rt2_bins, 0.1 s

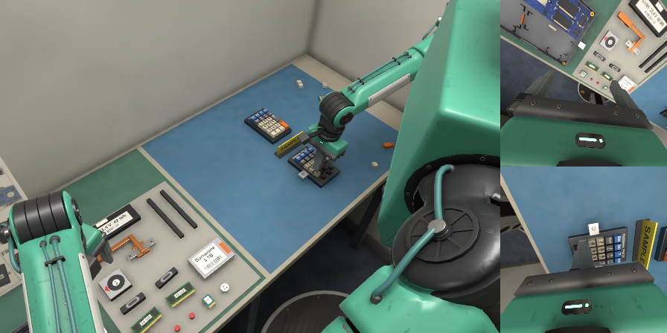R 281 -315 66, 3 8 -100, 91 -42 0, 0. L 560 309 257, 0 0 -100, 0 -100 0, 110. Base. Camera 214 486 943, 21 -62 -76, -92 -39 6

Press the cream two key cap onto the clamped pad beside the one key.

0 131 115 133 128 129 121 185 128 128 128 128 128 128 0 128 128 128
